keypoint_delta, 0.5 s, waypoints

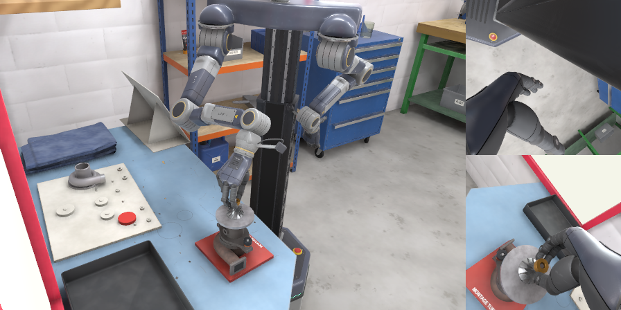R 29 669 882, 1 100 0, -56 0 -83, 17, tips 13 31 124, 24 63 125, 6 63 124, -10 42 56, -22 41 51. L 394 720 1474, 65 14 74, 28 -96 -7, 96, tips 15 12 123, 21 -106 124, 4 -106 125, -13 -107 122, -28 -104 102. Base. Camera 869, 2 50 86, 100 -3 0

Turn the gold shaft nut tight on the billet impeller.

R500498499491501487504501514t504512497i499495499m500496498r499500500l501499501 L500500500500500500500500500 B500500500
